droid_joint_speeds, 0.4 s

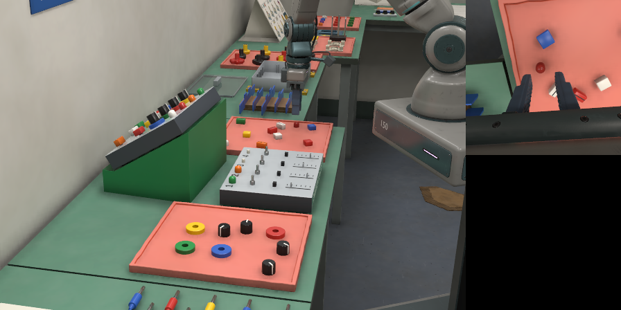R joints 37 41 -29 120 40 29 -66, 269 -377 849, 0 0 -100, 50 87 1, 30. Torso joints 546. Base. Camera 978 1272 1420, -28 -89 -37, -95 30 0

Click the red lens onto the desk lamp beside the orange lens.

[0.06, 0.05, 0.04, -0.02, 0.04, -0.03, -0.05, 0.73, 0.000, 0.000, 0.000, 0.000]
